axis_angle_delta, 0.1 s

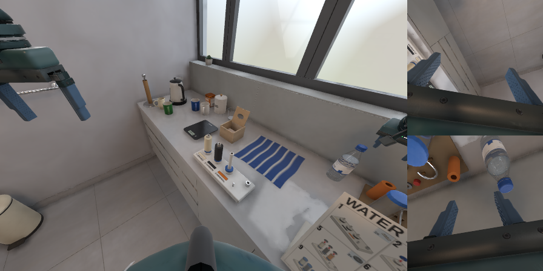R 451 -669 269, 19 -42 -89, 90 44 -1, 62. L 379 317 462, 0 0 -100, 0 100 0, 110. Base. Camera 115 -1 607, 79 -1 -62, -1 -100 0

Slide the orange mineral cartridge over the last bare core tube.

right position: -1.3 -4.4 -1.5; rotation: -0.18 -0.09 -0.98 5.6
left position: 0.0 0.0 0.0
base: 0.0 0.0 0.0
